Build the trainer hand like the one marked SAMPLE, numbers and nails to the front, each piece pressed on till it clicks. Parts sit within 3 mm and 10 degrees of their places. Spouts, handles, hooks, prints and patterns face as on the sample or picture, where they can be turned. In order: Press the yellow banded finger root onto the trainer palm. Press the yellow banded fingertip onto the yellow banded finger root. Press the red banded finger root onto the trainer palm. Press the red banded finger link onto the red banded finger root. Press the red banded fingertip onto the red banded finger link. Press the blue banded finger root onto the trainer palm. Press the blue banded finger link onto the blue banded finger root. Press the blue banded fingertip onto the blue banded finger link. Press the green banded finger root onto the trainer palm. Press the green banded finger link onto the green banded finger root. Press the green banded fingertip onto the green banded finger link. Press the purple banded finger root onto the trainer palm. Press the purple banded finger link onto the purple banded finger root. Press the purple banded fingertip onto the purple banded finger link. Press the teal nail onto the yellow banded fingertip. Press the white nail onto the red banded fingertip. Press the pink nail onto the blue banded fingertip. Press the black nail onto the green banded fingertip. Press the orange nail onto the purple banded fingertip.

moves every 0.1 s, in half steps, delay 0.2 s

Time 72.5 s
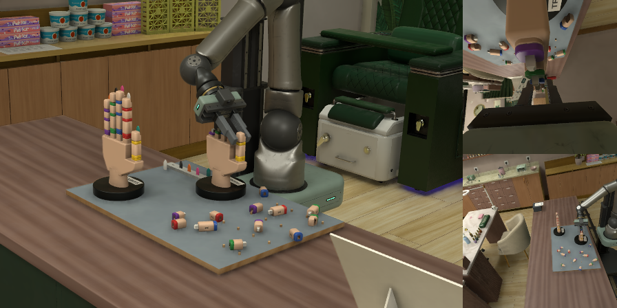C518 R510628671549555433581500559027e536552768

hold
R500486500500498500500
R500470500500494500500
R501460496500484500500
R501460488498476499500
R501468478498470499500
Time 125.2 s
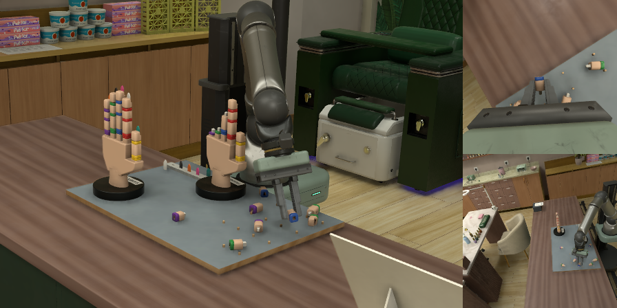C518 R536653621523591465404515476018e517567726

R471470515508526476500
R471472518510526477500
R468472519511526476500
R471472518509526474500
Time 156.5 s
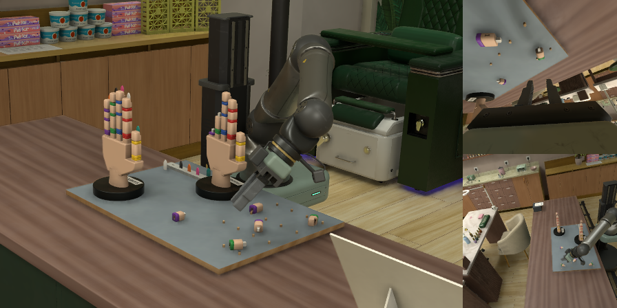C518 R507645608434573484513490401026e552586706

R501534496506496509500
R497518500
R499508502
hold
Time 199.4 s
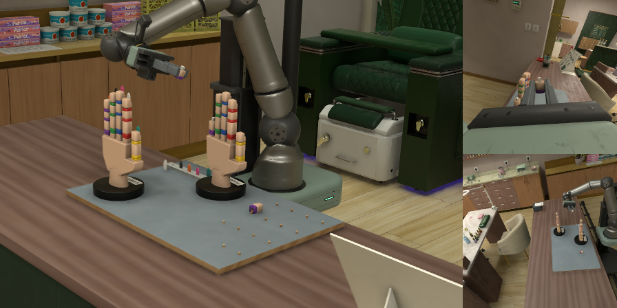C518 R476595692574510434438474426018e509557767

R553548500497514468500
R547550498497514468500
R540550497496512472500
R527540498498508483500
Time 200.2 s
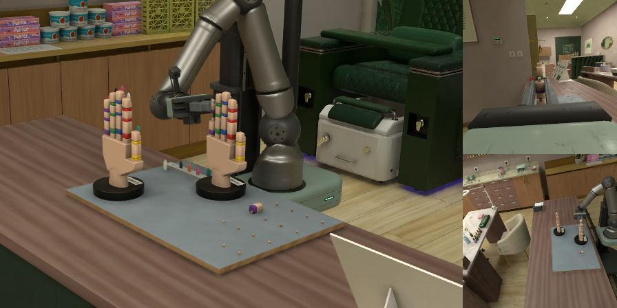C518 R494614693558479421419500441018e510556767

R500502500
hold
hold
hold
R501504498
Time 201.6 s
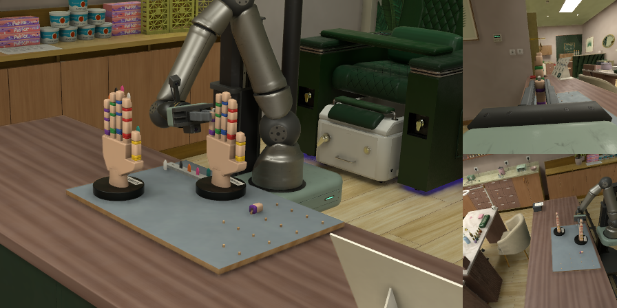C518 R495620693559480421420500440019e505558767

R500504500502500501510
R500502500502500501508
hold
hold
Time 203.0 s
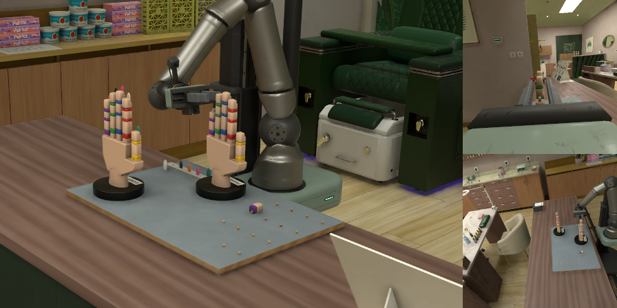C518 R493606693559481421420500440026e518554765

R475488473503486530500
R489512464501484531500
R500528460501484531500
R507534460503484532500
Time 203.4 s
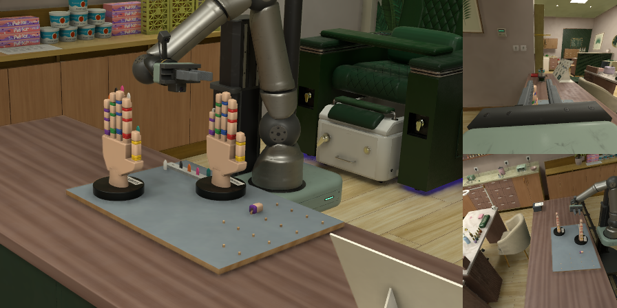C518 R487596690567493426426488434026e520554765

R513536462504484531500
R517536465504482531500
R518536466504480531500
R520536467504480531500
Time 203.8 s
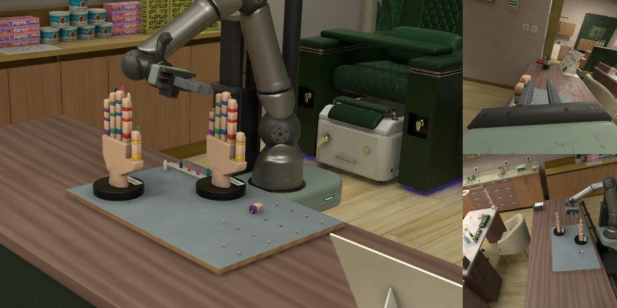C518 R489603681575512435440473425026e513556762

R521538469503480530500
R523538470503480530500
R523538470505480529500
R525536471505480529500
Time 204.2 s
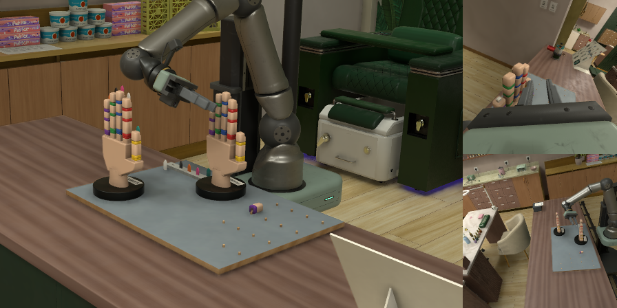C518 R493611673580532448460464416026e509557759

R523536473505480529500
R523536473505480529500
R523538473503480530500
R524538475503478530500
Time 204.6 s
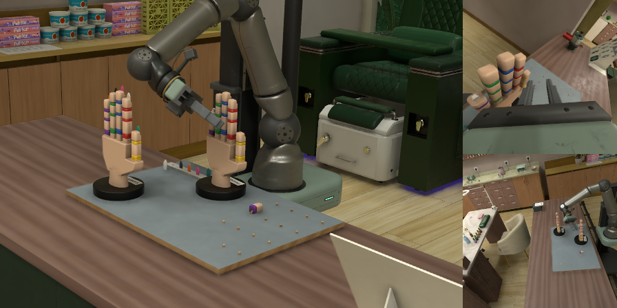C518 R498619667577551463483460410026e507558754

R523536477505478529500
R525538477505480529500
R525538477504480528500
R526538479504478528500e498506476
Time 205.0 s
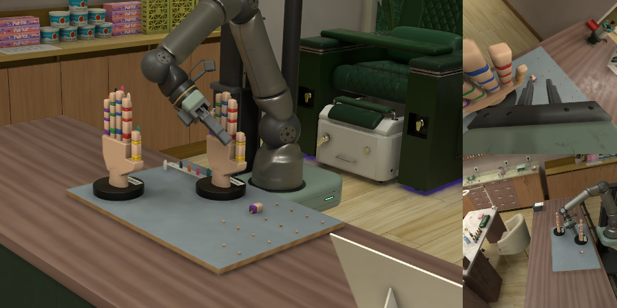C518 R504628661569569477507462408026e507559749

R524540481505478529500
R525540484505478529500
R525538487504476528500
R523540490505476526500
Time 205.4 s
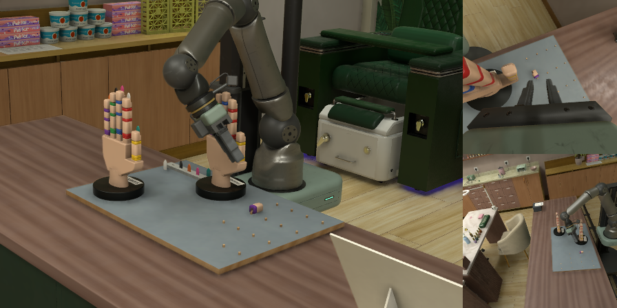C518 R509637656555583491530470410026e507560743

R523542493506476525500
R525542497506476525500
R523542503506476525500
R518542509507476523500
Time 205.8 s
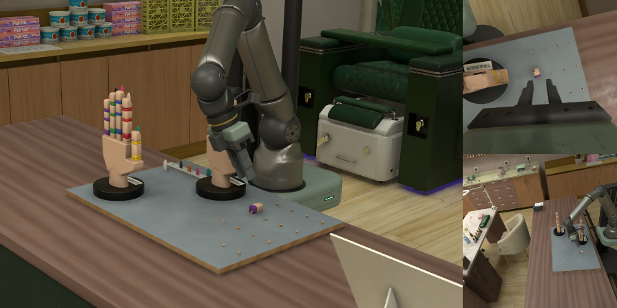C518 R515646654537593503552482416026e509562736

R515540514507476520500
R512534511505484514500
R505526506502492507500
R500516503500498503500
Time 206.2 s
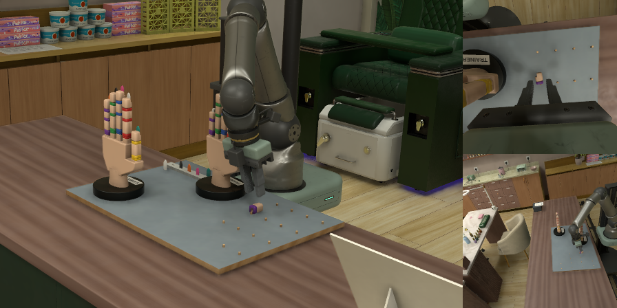C518 R519655655518597513569497427026e512563731

R500506500
hold
hold
R500512500
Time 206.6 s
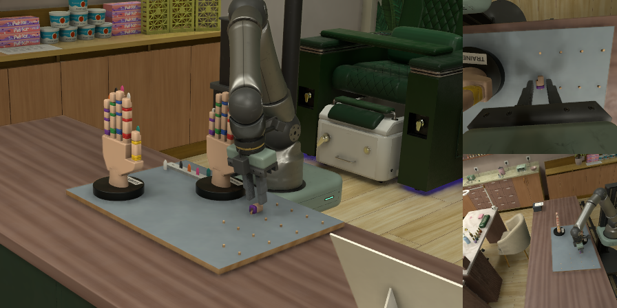C518 R520659656515598515571500430026e512563730

R500522500
R500528500
R500526500
R500516500
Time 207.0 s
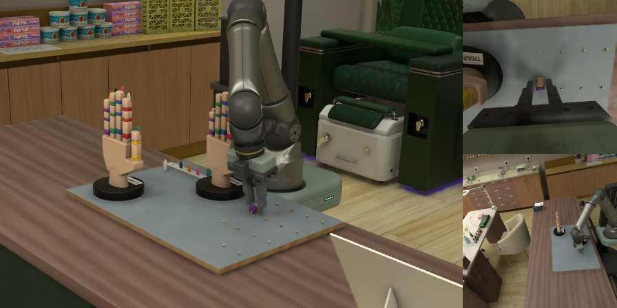C518 R520662656515598515571500430026e512564729

hold
hold
R500498500500498500474
hold
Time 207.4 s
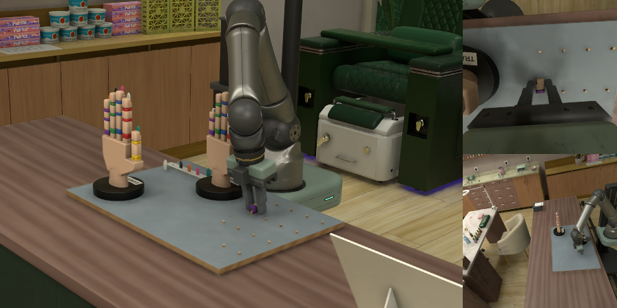C518 R520665656515598515571500430026e511565727

R500500500
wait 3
R497482500
R493460500
R477438497
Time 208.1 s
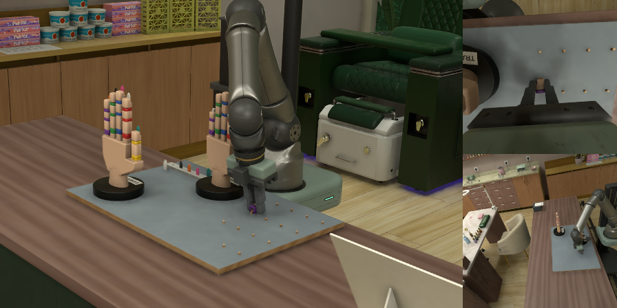C518 R520665656515598515572500430018e511565727

R458426496
R442418497
R433418502
R431420508500502500500
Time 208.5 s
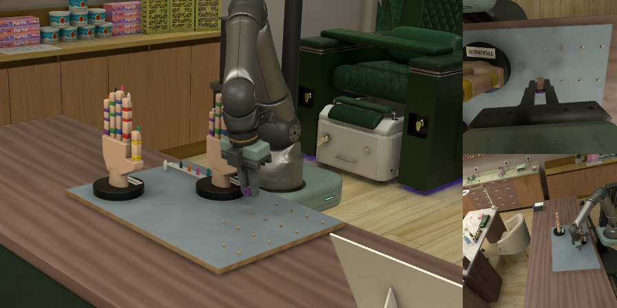C518 R515652656515598515572500430018e512563731

R435424513498504499500
R449438514494512495500
R464452511488520489500
R473460509486526485500
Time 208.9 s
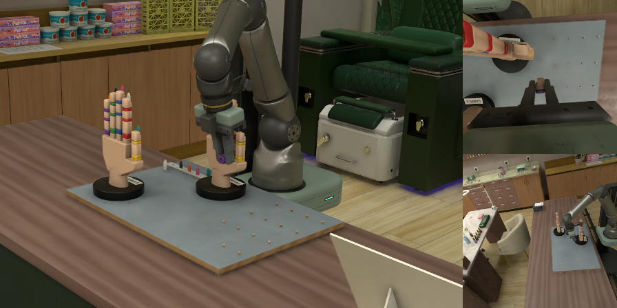C518 R500634657515598514571499429018e512561736

R478466509485528484500
R483470510483528482500
R484470511484528481500
R483470512486528479500
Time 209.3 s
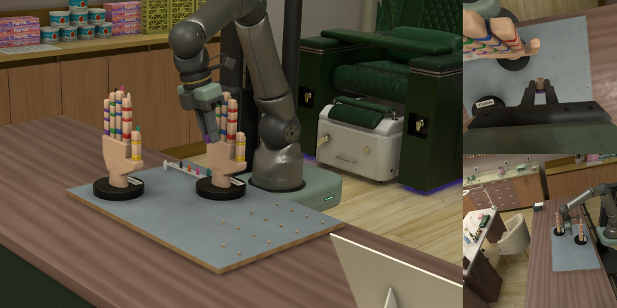C518 R493625660527596500555484418018e512559743

R485470514487528478500
R486468515487528478500
R488468516490526477500
R488468519491526476500
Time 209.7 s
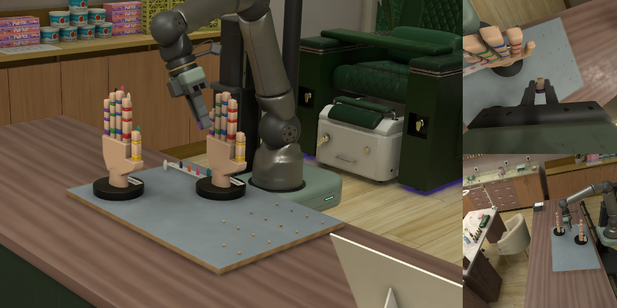C518 R489618662540590482533467411018e514557749

R487470520489526474500
R490470523489524474500
R493472525491522473500
R495472526492522471500
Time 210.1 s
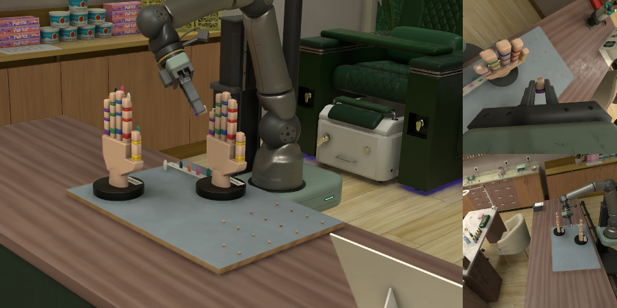C518 R487611666550579465507456410018e517555754

R495472526492522471500
R498474529490520470500
R500476533491520468500
R501480531494518468500
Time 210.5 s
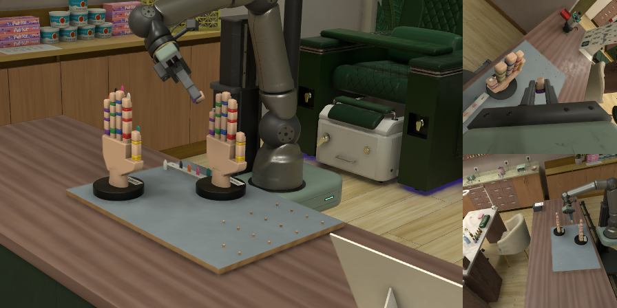C518 R485604672558564450481451415018e521554758

R503482532494516468500
R506484535493516467500
R509486534493516467500
R512492534493514467500
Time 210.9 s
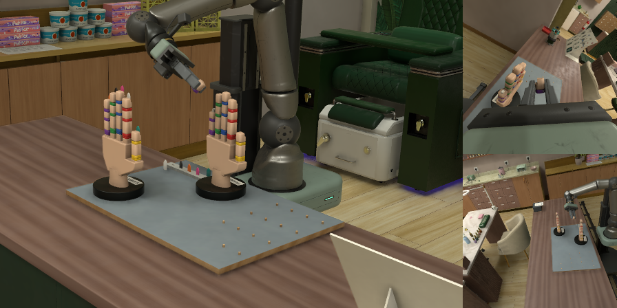C518 R486599679563546438457454422018e525553761

R512498534494512465500
R514504531494510465500
R515510529494510465500
R516514525494508465500
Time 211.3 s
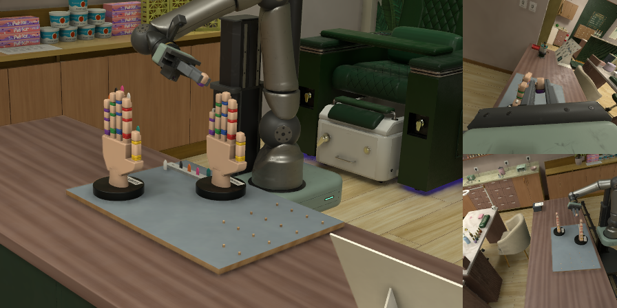C518 R488597687565525428437464431018e528552763

R517520518494506465500
R514526511492506464500
R514528505492506464500
R511528498494504465500
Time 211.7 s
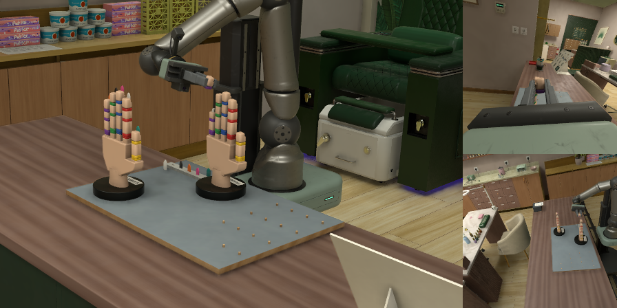C518 R492600693564503423425479437018e528553764

R508528496496502469500e453508502
R504526498496500479500e459508504
R502520501497500490500e472506501
R504514498500500497500
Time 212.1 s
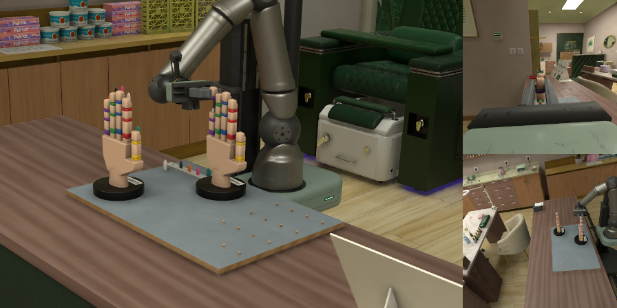C518 R494607693559483421420497440018e520554763

R501508498
R498504499
hold
hold
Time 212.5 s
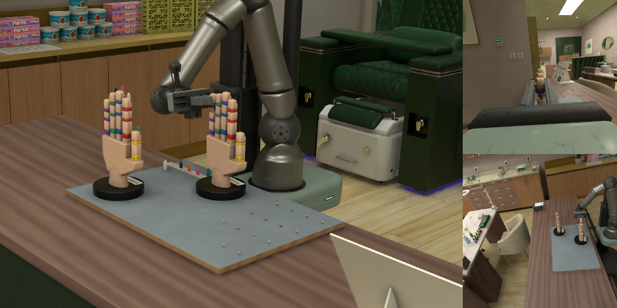C518 R495610693558479421420500441018e515555763

hold
R500506500
R500512500
R500518500
R502520501502500501500
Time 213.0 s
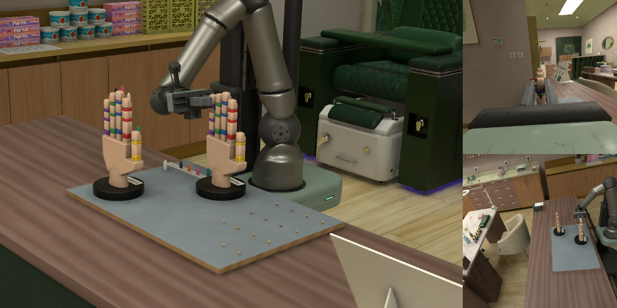C518 R494611693558479421420500441018e515555763

R500526500505500504500
R499528502509500504500
R499520502
hold
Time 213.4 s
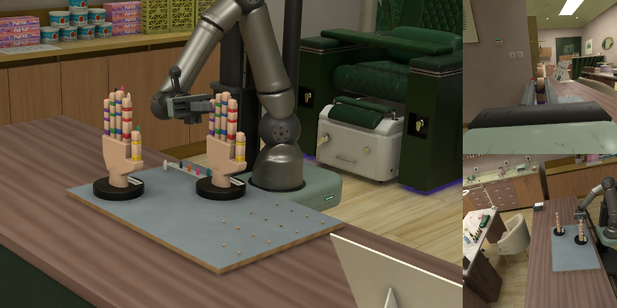C518 R495614693558479422420499440018e511556763

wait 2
R499510502503500502500
R500504500502500501510
R500502500502500501508
hold
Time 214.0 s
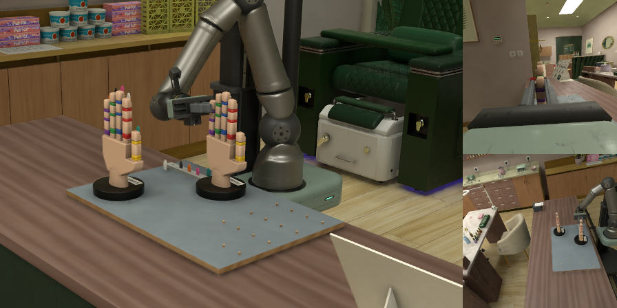C518 R495614693558479421420499440018e511556763

hold
R500500500500500500500
hold
hold
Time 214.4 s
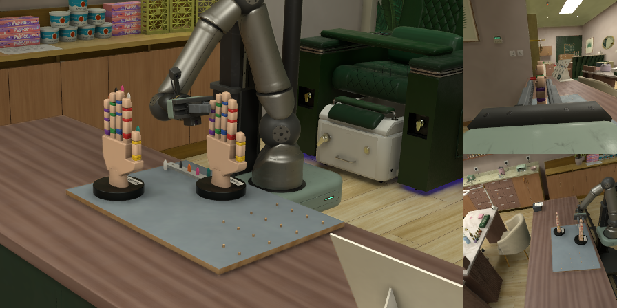C518 R495615693558480421420499440026e511556763

R496486505
R492476511502500501500
R484490528505500506500
R475508539510498513500
R478520536518498519500
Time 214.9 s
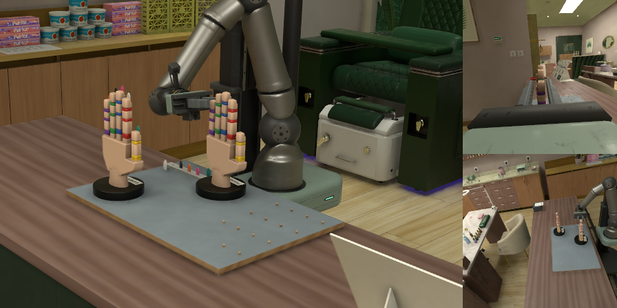C518 R493612695559481421420499440026e514555763

R485526526523496525500
R490530523524496528500
R491532521524496528487
R493534520525494529500
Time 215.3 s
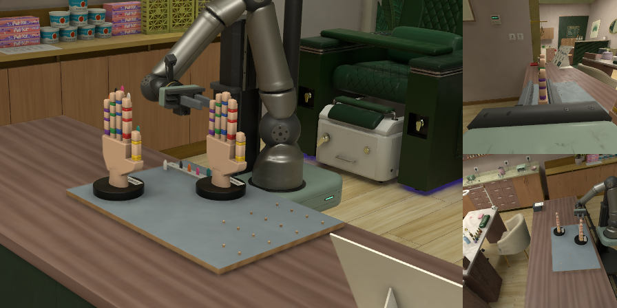C518 R489616702562503421421495438026e517554765

R494536518525494529500
R498536516524494528500
R499538514524492528500
R500538513525492529500
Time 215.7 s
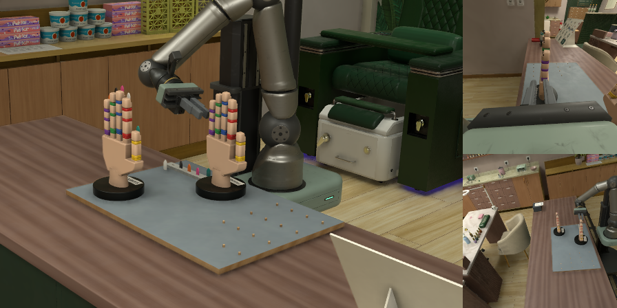C518 R488624707561531427426490434013e523553765

R504538511525492529500
R507538508525492527500
R506538505525492527500
R508538503525492527500
